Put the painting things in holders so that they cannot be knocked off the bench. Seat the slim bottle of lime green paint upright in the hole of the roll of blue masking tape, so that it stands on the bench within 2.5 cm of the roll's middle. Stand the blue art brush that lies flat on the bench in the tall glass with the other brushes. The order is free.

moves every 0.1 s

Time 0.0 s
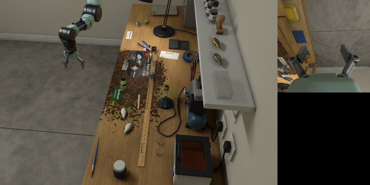C543 R403747572500600500401500510096e427695645

hold
R505499503499498500500
R512498508498495499500
R522498516496492498500
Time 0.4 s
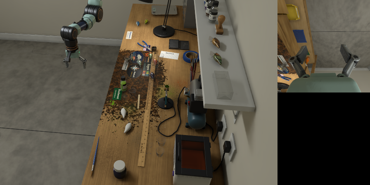C543 R406747574501600498400501506096e428697647

R530497521493488497500
R537497526492485496500
R540496528492484496500
R541496528492484496500
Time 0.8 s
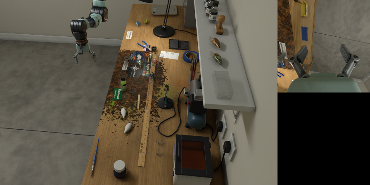C543 R419745584506599489401505488096e434705662

R542496529492483496500
R541495529492483496500
R541495528492484495500
R542496528492484495500
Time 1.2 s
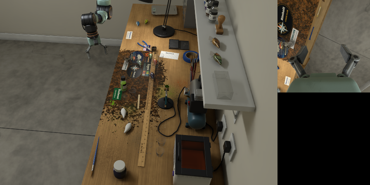C543 R438743598517596478408507461096e440710680

R541496528492483495500
R542495529491483495500
R542495530491483495500
R542495529492483496500
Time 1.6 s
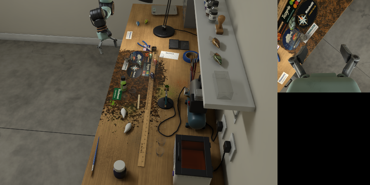C543 R455740610528592472421506439096e443711697

R542495529492483496500
R541495528492484495500
R539496528492485495500
R533496523493487496500
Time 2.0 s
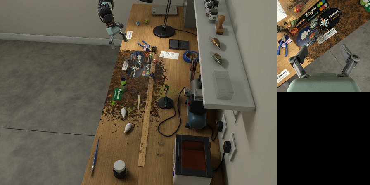C543 R471738622539587469436502423096e441710711

R525497518495489497500
R515498510497493498500
R507499505
hold
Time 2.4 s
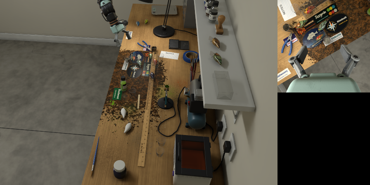C543 R477738626544585470443500418096e438708716

R500500499500500499500
hold
hold
B503500500
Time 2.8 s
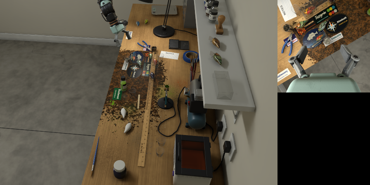C543 R477738626544584470443500418096e439708716

B512500500
B525500500
R500500499 B538500500
B548501501
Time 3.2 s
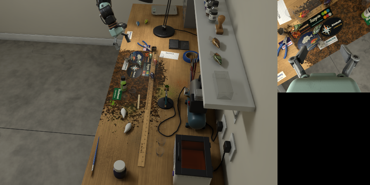C543 R476738617544584470443500418096e438708708

B557501501
B563501501
B567501500
B566501501
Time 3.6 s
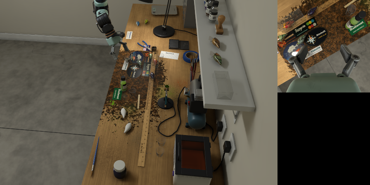C543 R474738592544584470443500418096e435708682

B565501501
B561500501
B555500500
B546500500
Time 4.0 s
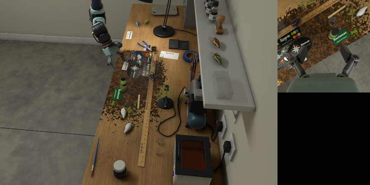C543 R471738563544584470443500418096e433708656

B536501500
B524501501
B512500500
hold
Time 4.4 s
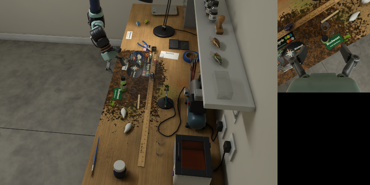C543 R471738554544584470443501418096e432708644

hold
hold
hold
hold
R502508497500500500468
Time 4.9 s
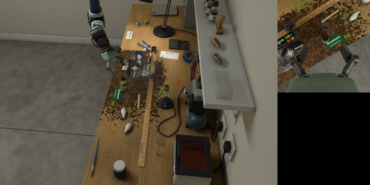C543 R471738555544584470443500418096e432708645

R505517494
R508525491
R510530489
R510527490
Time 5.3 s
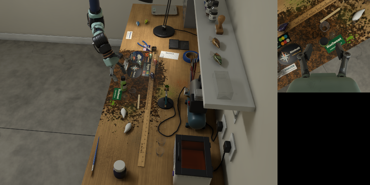C543 R474747551544585470443501418064e431709642

R509522492
R508517494499501500500
R506513495
R503508497
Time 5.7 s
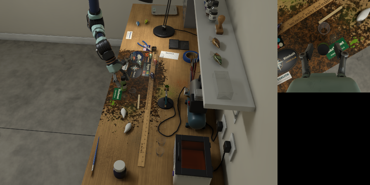C543 R477755548544584469443500418064e431710640

hold
hold
hold
hold
R500500501500500500466
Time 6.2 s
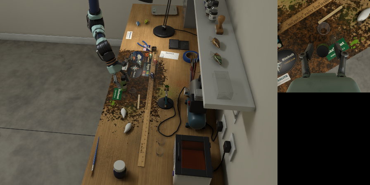C543 R477756548544584469443500418064e431710639

hold
hold
hold
hold
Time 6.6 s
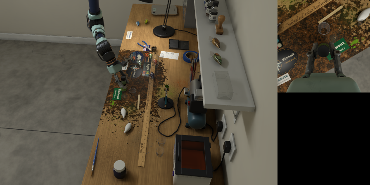C543 R477756548544584469443500418034e431710640

hold
R500498500
R501490500500499500500
R503478501
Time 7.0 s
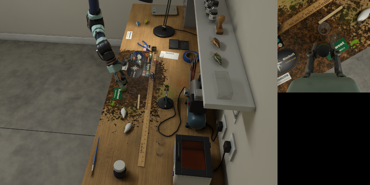C543 R478754548544584469443500418034e431710639

R509467505500497500500
R518461512500494500500
R530470520501493500500
R541483527501492499500
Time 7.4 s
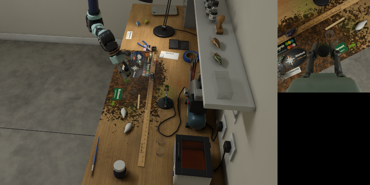C543 R485741553545585472448499414034e429710638

R547493531500492499500
R547498531500492499500
R548499532500493499500
R548500533501493499500
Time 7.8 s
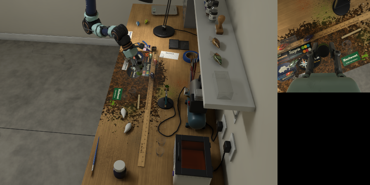C543 R504739566548585476457499410034e425710633

R548500533501493499500
R548500532501492499500
R549500533501492499500
R549500533501493499500
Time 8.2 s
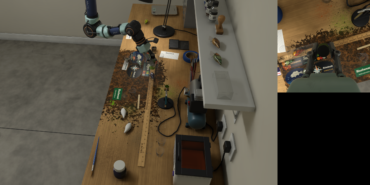C543 R521739578550585481465499406034e429711625

R547499532500493499500
R547499532500493499500
R548500533501493500500
R549500533501493500500
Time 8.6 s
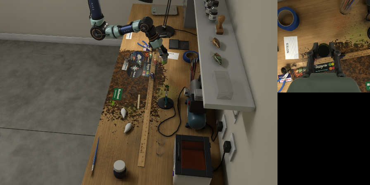C543 R543739594552584486475499403034e442711620

R547499532501493500500
R548499533501492499500
R547500532500492499500
R547501532500493500500
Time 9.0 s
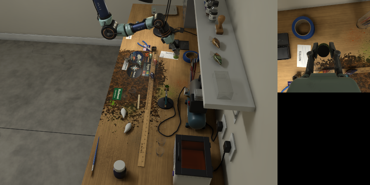C543 R562739607553584492485500401034e457709620

R547503532501493500500
R548505533501493499500
R543508530500493499500
R537509526500494500500
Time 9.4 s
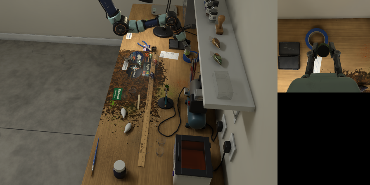C543 R581742621554584497495500400034e474703622

R526508518501496500500
R517505512
R507503505500499500500
R503500501500499499500
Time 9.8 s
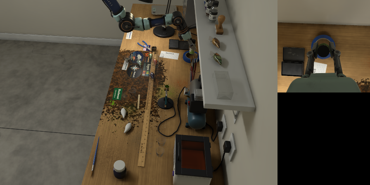C543 R589744626553585499498500400034e481699624

R500500500
hold
hold
hold
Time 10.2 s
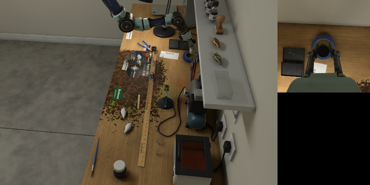C543 R589744626554584500499500400034e481699624

R501509501
R502518502
R501523503
R501522502
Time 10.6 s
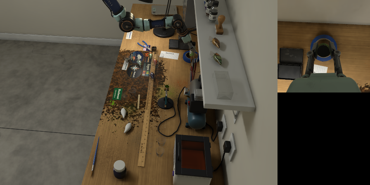C543 R589750627554584500499500400034e481699624

R500518501
R500512500
R500506500
R500502500500500501526
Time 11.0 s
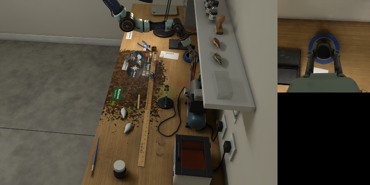C543 R589756627554584500499500400034e482699624

hold
R500500500500500500500
hold
hold
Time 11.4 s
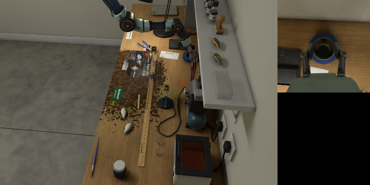C543 R589756627554584500499500400060e482699624

hold
hold
hold
R496491500
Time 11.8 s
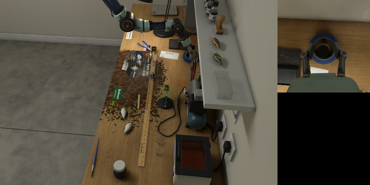C543 R589756627554584500499500400060e482699624

R491481500
R486470501
R484463501500500500484
R482462499501503502500
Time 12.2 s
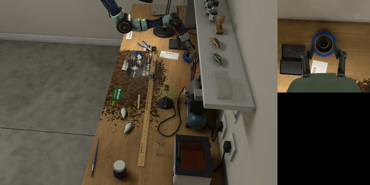C543 R584744627554584500499500400060e476702624

R482468498503506503500
R487477497505510505500
R489485497507513507500
R491488497508515508500
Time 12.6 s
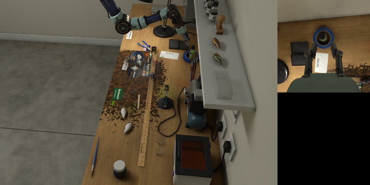C543 R578734626548588499486507401044e476702624

R490490496508515508500
R488494495508515507500
R484499493508516508500
R481505492508516508500
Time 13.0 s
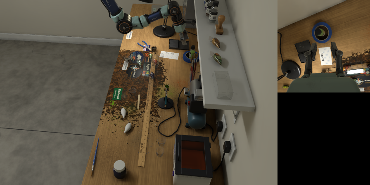C543 R572731624538592499463515408044e477701623

R482508492508515508500
R485508494508515508500
R491505497508515507500
R493504498508514507500
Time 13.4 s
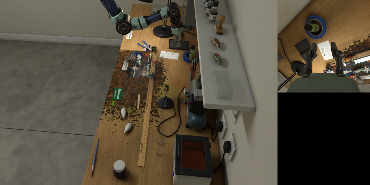C543 R567734622528596503442520421044e477701621

R493505498508515508500
R493505497508515508500
R493505498508515507500
R492506497508515507500
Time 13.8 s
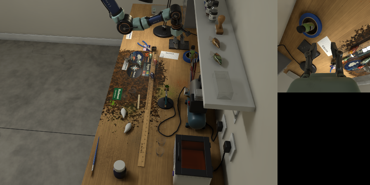C543 R564736621519598509424520438044e479700619

R491507497508515507500
R491507497508515507500
R491507497508515507500
R492507497508515508500
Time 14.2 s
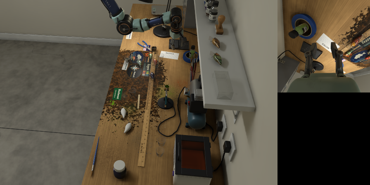C543 R560739619512598517411518458044e479700617

R491507497508514508500
R491507496508515507500
R490508497508515507500
R491509497508515507500
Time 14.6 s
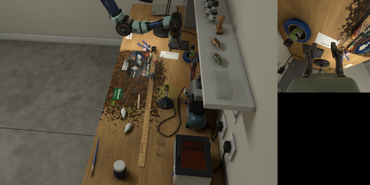C543 R556742618506596526402511481044e479700615

R491508497507514507500
R491508497507513507500
R493507497506511506500
R495505498504508504500
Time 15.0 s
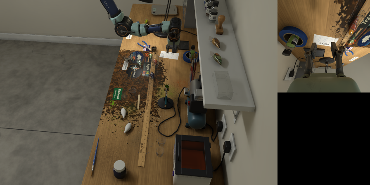C543 R553746617502594535400502500044e477701613

R497503499503505502500
hold
R500500499500501500500
hold
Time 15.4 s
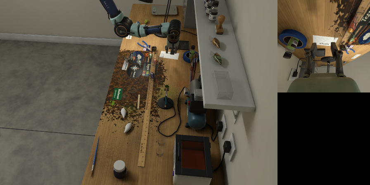C543 R552746616502593537400500505044e477701612

hold
hold
B502499500
B506497500
B512495500
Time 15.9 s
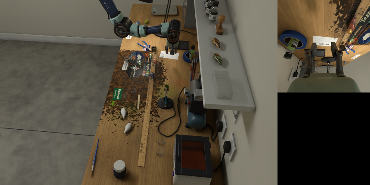C543 R551746615502593537400500505044e476701611

B518493500
R500500500 B523491499
B527489499
B532487499
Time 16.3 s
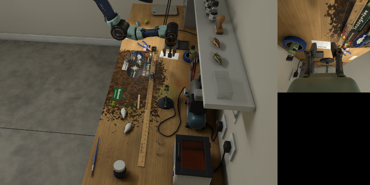C543 R547746607502593537400500505044e472701603

B536485499
B541483499
B545481499
B549480499
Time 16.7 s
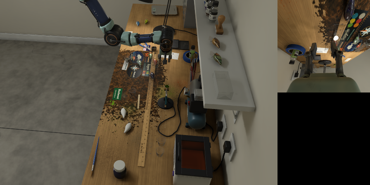C543 R539746593502593537400500506044e463701587

B552479499
B556477499
B560475499
B561475499
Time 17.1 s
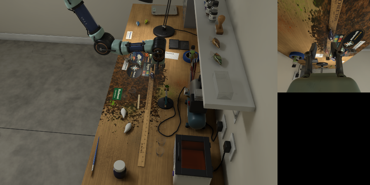C543 R526746568502593537400500506044e451701564

B564474499
B566473499
B568472498
B570471498
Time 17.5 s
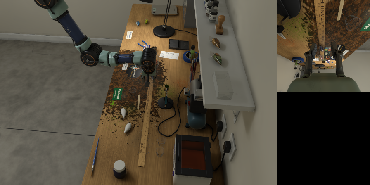C543 R512746541502593537400500506044e437701538

B570471498
B571471499
B571471499
B572470499
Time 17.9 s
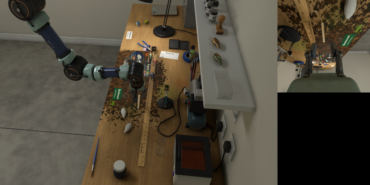C543 R497746512503593537400500507044e421701509

B571471498
B571471498
B570471499
B567472499
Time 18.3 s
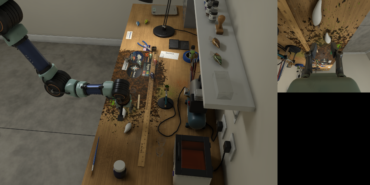C543 R481746484503593537400500507044e406701481

B565473499
B563474498
B560475498
B558477499
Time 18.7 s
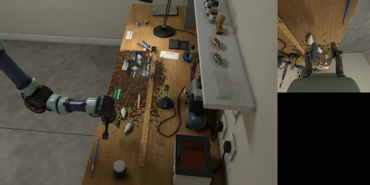C543 R467746458503593537400500508044e392701456

B553479499
B550480499
B546481499
B542482499
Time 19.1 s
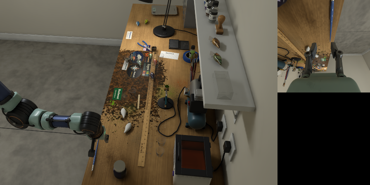C543 R456746438503593537400500508044e380701436

B538484499
B533486499
B528489500
B523491500
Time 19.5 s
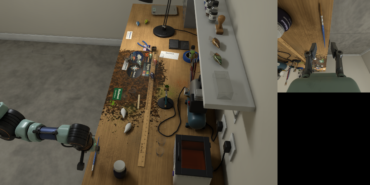C543 R448746424503593537400500508044e373701422

B519493500
B514494499
B509496500
hold
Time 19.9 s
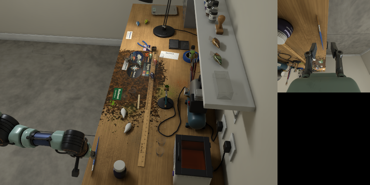C543 R445746418503593537400500508044e369701416

R500500500
hold
hold
hold
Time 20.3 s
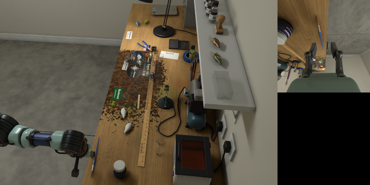C543 R444746418503593537400500508044e369701416

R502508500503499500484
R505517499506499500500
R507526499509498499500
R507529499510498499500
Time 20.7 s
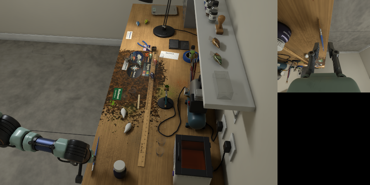C543 R447755418502589546400500506028e371700414

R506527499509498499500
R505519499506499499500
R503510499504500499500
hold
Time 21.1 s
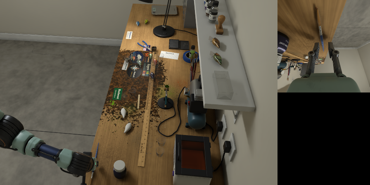C543 R448761417502585553400500504028e376696411

hold
hold
R500500493
R501499485
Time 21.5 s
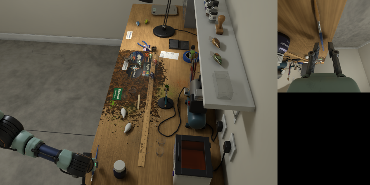C543 R448761416502585553400500505028e376696410

R502498477499499500500
R502499474
R502501477
R500502484
